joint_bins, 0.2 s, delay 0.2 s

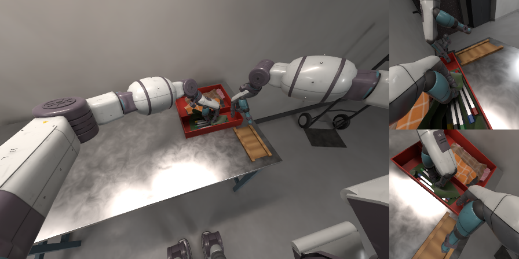R joints 89 70 -88 108 78 -70 29, 569 -374 105, -50 -5 -86, 84 18 -50, 83, tips 21 -14 152, 22 126 154, 9 54 93. L joints 90 11 -95 75 105 -47 -32, 633 -238 47, -21 -4 -98, -4 100 -3, 0, tips 20 -48 151, 25 -66 153, 8 -56 79. Torso joints 512. Base. Head -14 54. Camera 163 -18 673, 56 -14 -81, -25 -97 0

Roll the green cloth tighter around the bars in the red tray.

128 128 128 128 128 128 128 178 128 128 128 128 128 128 128 128 128 128 128 129 126 129 127 126 0 128 128 128 128 128 128 128 128 128 128 128 128 128 128 128
